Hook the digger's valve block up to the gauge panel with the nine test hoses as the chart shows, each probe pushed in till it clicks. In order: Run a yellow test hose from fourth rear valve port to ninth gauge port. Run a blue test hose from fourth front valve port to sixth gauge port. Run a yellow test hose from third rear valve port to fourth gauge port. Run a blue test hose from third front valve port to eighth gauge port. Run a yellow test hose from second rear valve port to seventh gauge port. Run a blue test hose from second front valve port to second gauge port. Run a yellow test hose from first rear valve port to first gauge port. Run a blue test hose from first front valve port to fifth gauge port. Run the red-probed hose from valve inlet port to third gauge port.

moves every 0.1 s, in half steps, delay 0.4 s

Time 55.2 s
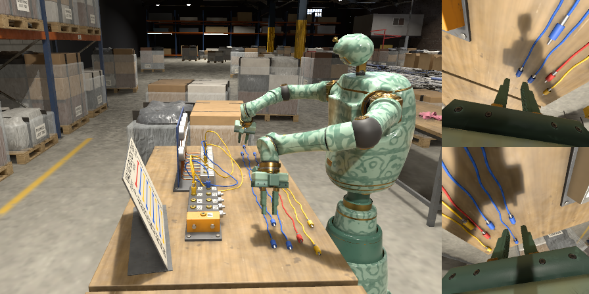C517 R533637708493588547400493500024e590569726 L540636492499588452599508512024e601565486

R502510502504498499500 L502512500
hold
L502500500500500500500
hold
R501502504 L501500496
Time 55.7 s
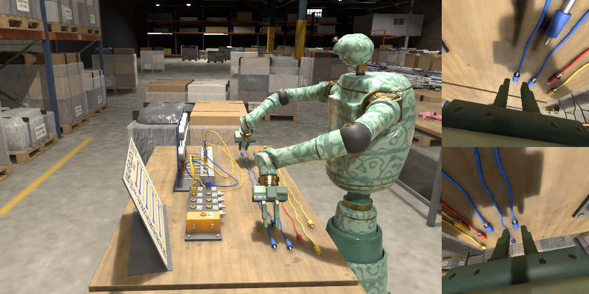C517 R534644709495582557400500492024e587573722 L541644491502582443600501504024e598569490

R499516525500504500500 L504516477500498498500
R497530545500508500500 L506532458498496498500
R498534543498508500500 L504534460
R500530529 L503530473
R501524514 L502522487
R501518506 L501518496
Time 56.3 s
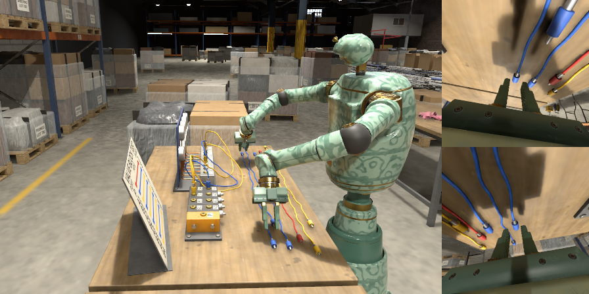C517 R533647712497582557400500494024e588575723 L542647488503582443600500504024e598571489

R502510502 L500510500
R502506500 L502506500
R500502500
hold
hold
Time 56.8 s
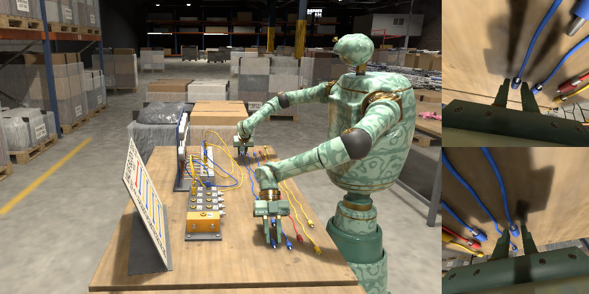C517 R533654718498582557400500496024e589578723 L542653483503582442600500505024e599574490

R500502500500500500476 L500500500500500500476
hold
hold
hold
hold
